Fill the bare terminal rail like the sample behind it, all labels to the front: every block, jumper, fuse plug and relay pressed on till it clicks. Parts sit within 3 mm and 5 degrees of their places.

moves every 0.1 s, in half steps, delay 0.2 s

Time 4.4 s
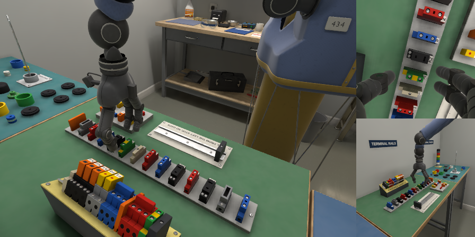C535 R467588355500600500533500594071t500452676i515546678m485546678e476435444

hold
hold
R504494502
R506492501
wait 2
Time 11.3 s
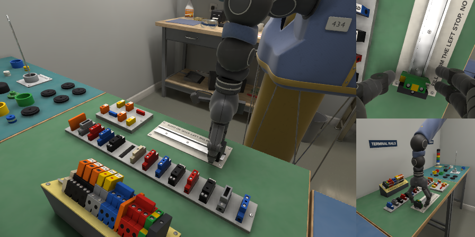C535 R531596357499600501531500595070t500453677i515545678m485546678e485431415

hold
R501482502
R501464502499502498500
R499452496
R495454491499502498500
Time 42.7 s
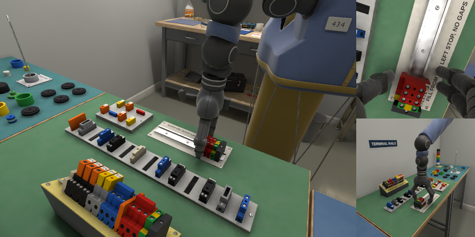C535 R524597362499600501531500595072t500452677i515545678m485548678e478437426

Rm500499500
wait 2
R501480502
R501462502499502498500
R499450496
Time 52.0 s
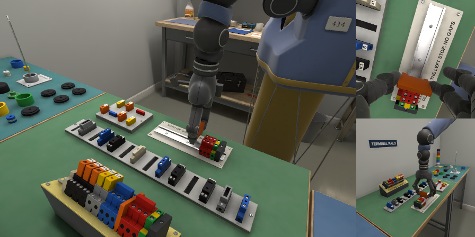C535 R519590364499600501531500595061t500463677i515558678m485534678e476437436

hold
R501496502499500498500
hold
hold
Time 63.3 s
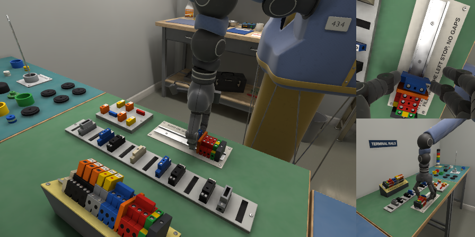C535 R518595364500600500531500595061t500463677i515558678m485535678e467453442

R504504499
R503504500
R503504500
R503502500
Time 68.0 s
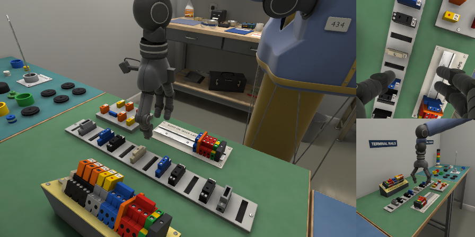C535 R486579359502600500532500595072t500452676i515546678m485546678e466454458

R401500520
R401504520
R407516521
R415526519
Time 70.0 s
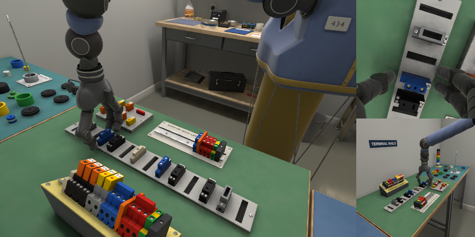C535 R449597366501600500532500595072t500452676i515546678m485546678e463463463

hold
hold
Rt500504500m500494499
Rt500506500m500491498
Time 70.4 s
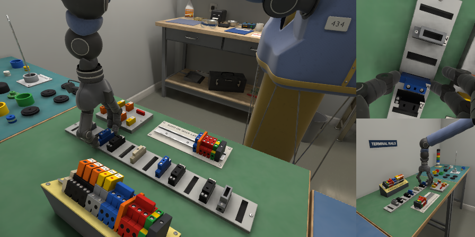C535 R449598366501600500532500595062t500462677i515558678m485536679e463463463

Rt500508499m500488497
Rt500509499m500486496
Rt500510498m500484496
Rt500511497m500482495
hold
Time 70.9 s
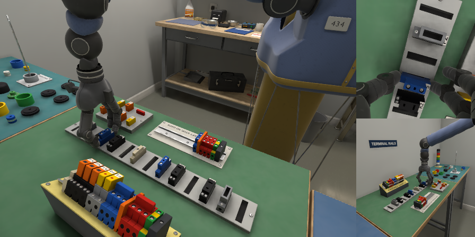C535 R449598366501600500532500595061t500463677i515558678m485535678e463463463

hold
R504474502
R507452502
R526432500
R550430501500498500500e507482515
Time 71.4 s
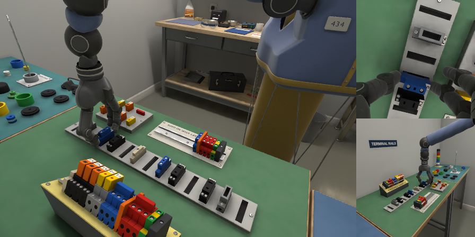C535 R449595366501600500532500595061t500463677i515558678m485535678e463462464

R580452500
R602480500
R612496500
R614498501
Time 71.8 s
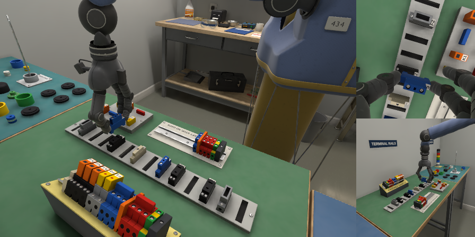C535 R462584366500600499532501595061t500463677i515558678m485535678e465458468

R614498501500498500500
R617498501
R614502501
R612508500
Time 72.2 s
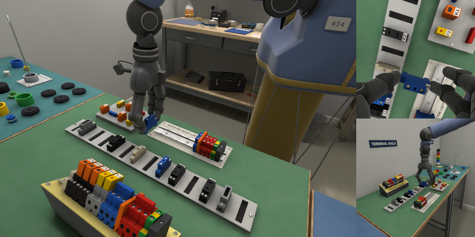C535 R486584366499600500531501595061t500463677i515558678m485535678e466455465

R610520499500498497500
R600532500e502500442
R567542500
R536544500
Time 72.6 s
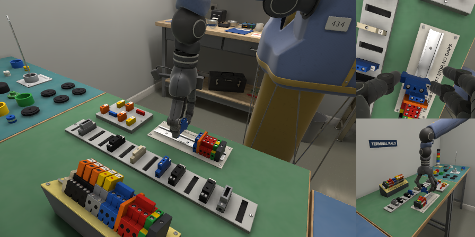C535 R508587367499600500530500595061t500463677i515558678m485535678e468449454

R514528502
hold
hold
hold
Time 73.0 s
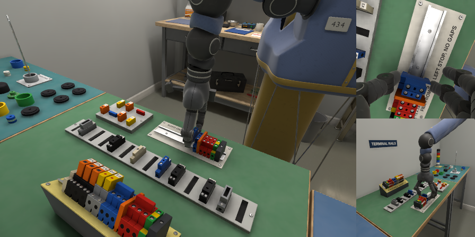C535 R515594367499600500530500595061t500463677i515558678m485535678e468450444

R506498498
R509500495498502501500
R509502495
R509504498
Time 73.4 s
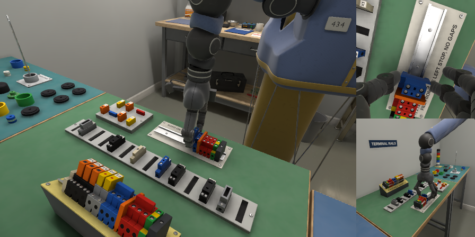C535 R516594366500600500530500595061t500463677i515558678m485534678e468451444

R506504501
R504504502
R503504500
R503502500
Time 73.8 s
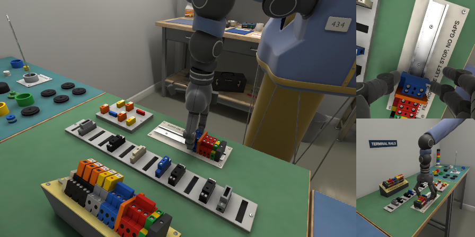C535 R517596366499600500531501595061t500463677i515558678m485534678e468450442

R503500500
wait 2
Rt500491500i500489500m500511500
Rt500484499i500487500m500520499
Rt500478499i500488500m500524499
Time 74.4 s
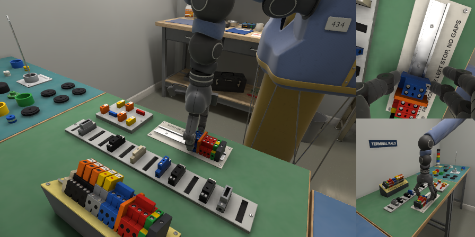C535 R517597366499600500531501595061t500463677i515558678m485534678e468451442

R501498502501500502500t500490500m500513499
Rt500502500m500498500
R503496500t500509501m500491501
Rm500491501
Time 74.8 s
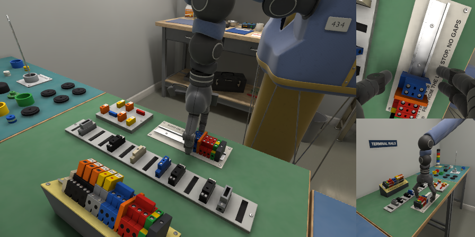C535 R517597366499600500531500595083t500445676i515546678m485555677e469450441

Rt500504500
Rm500497500
hold
hold
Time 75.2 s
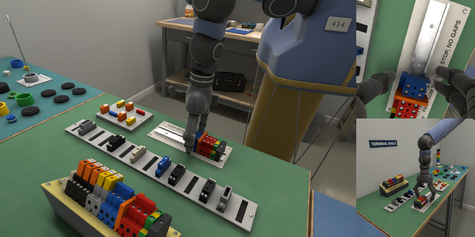C535 R517597366499600500531500595069t500453677i515545678m485546678e469450441

R503480503499500498500
R501462502499502498500
R499452496500502497500
R494452487500502497500
R485466471
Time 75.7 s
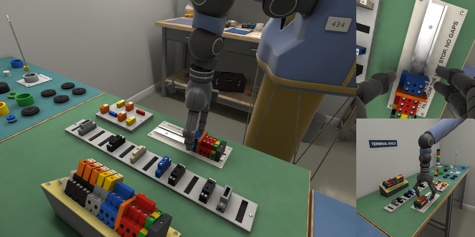C535 R517593366500600499531501595069t500454677i515545678m485545678e469449444

R480484459
R480500459
R485506468
R493510485
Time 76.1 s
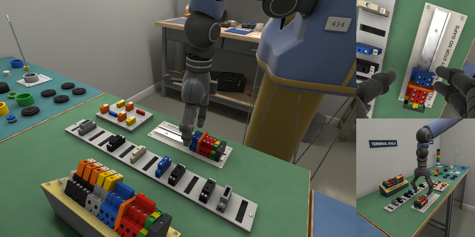C535 R514586360501600500532500595069t500454677i515545678m485545678e470446443

R500512497
R503514503
R503520503
R501524502m500501502
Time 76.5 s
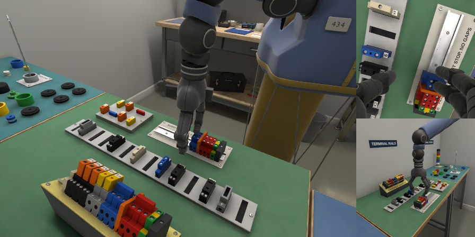C535 R511588355501600500532499595068t500454677i515545678m485544677e471445439

R501526502
Rm500501504
hold
Rm500500505
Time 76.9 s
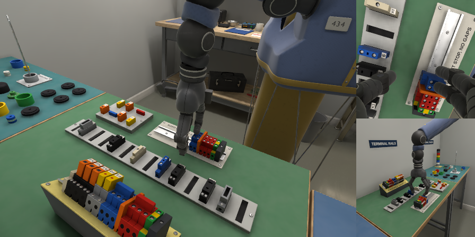C535 R512589356503600502532497595068t500454677i515545678m485545675e471445437

hold
R501514502t500498500i500501500m500502506
R499482498m500503506
R491450495e497494538
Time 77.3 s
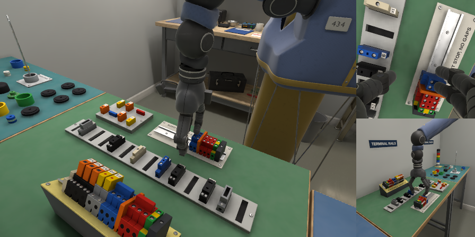C535 R511589356503600503532496595069t500454677i515545678m485545676e471445437

R467444472i500501500m500501500e500490523
R445460447m500499497e505490491
R432492434e507498461
R436514436m500499498e505508452
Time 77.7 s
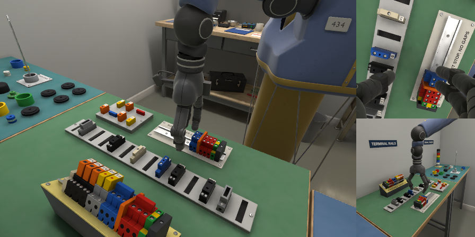C535 R508582352502600500532499595072t500452677i515546678m485548681e472443441

R455530457e499518460
R477536478e496522470
R493524495e496518485
Re496512495
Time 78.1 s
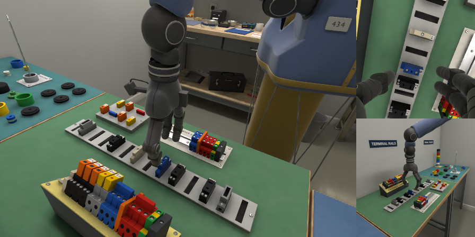C535 R495585339502600501532499595071t500452677i515546678m485546678e473443432

hold
hold
R503518500
R503538500
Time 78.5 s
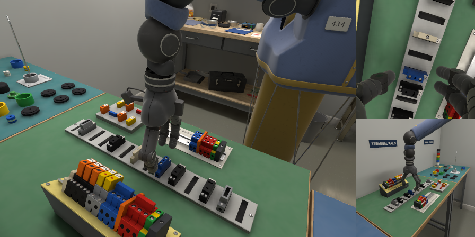C535 R494588339501600500532500595071t500452677i515546678m485546678e473445431

R503544503501500502500
R503534503
R504516502
hold
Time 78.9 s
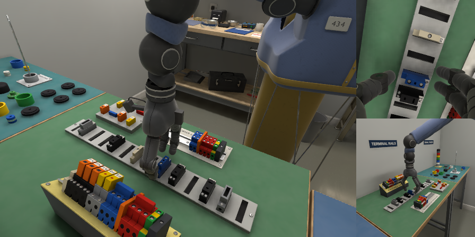C535 R494595339501600500532500595071t500452677i515546678m485546678e473447427

hold
R501498502
hold
hold
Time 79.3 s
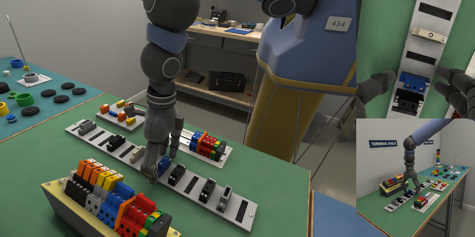C535 R494597339500600500532500595071t500452677i515546678m485546678e473448426

hold
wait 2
Rt500512500i500513500m500487500
hold
hold
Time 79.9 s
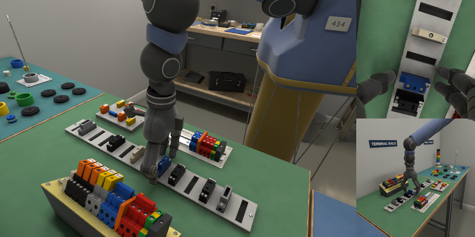C535 R494597339500600500532500595071t500452677i515546678m485546678e473448426

hold
Rt500504500m500493499
Rt500506500m500490499
Rt500508499m500488498
Rt500509498m500486497
Rt500510497m500484496
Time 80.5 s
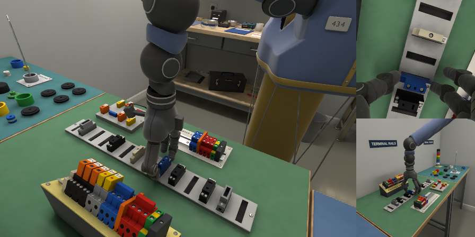C535 R494597339500600500532500595062t500463677i515558678m485535679e473448426

Rt500511497m500482495
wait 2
R503482500
R504464505t500502500m500496499
R513448520498498501500m500495499
R528444542t500504499m500493498
